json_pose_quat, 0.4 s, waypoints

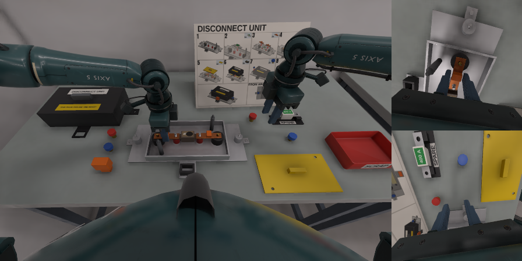R 476 -232 95, 1 0 -100, -99 -15 -1, 35. L 443 96 42, -1 0 -100, 100 2 -1, 28. Base. Head 0 50. Camera 106 0 459, 64 0 -77, 0 -100 0
{"right": {"position": [0.476, -0.232, 0.095], "rotation": [0.004, -0.759, 0.651, -0.001], "gripper": 0.035}, "left": {"position": [0.443, 0.096, 0.042], "rotation": [0.003, -0.702, -0.712, 0.001], "gripper": 0.028}, "base": [0.000, 0.000, 0.000], "head": [-0.001, 0.873]}

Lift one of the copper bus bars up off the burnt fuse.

{"right": {"position": [0.427, -0.242, 0.115], "rotation": [-0.001, -0.711, 0.703, 0.001]}, "left": {"rotation": [0.001, -0.703, -0.711, 0.001], "gripper": 0.012}}
